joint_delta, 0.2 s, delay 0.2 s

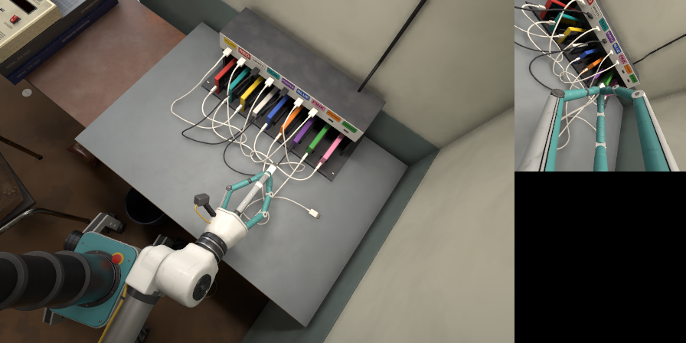R joints -40 12 17 130 -3 -25 89, 410 -466 138, 91 -24 -35, -9 -91 41, 0, tips 0 -7 199, 4 2 198, -6 5 199. Torso joints 464. Base. Camera 180 -464 841, 32 3 -95, 33 -94 8

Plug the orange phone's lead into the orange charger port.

R569584533447573468526499t500505498i495497498m507495497 B500500500
